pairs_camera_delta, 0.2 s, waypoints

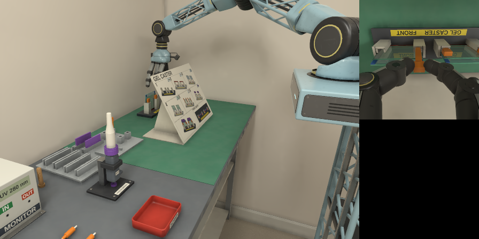R -100 -210 1478, -3 95 31, -43 27 -86, 12, tips 0 -19 175, 30 98 175, 0 17 178, -30 94 176. Base. Camera 468, 3 -94 -34

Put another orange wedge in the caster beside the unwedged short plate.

position x=-1 y=+25 z=+9 rotation rx=-0.2 ry=-0.2 rz=-0.3 grip=-12 thumb thumb_x=+0 thumb_y=+7 thumb_z=-2 index index_x=+0 index_y=+0 index_z=+0 middle middle_x=+0 middle_y=-12 middle_z=-4 ring ring_x=+0 ring_y=+0 ring_z=+0 | base forward=+0 left=+0 turn_left=+0.0
